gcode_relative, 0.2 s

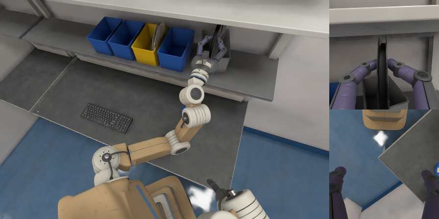R 347 6 492, 0 0 -100, 0 100 0, 126, tips 0 -74 146, 0 74 147. L 576 488 695, 74 64 20, 66 -75 -1, 7, tips 0 11 145, 0 -12 146. Camera 258 85 1105, 8 47 -88, 92 -38 -12

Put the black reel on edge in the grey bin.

T2 G91 G1 X29.5 Y22.3 Z-2.6 A-0.8 B0.4 C1.5 S0.0
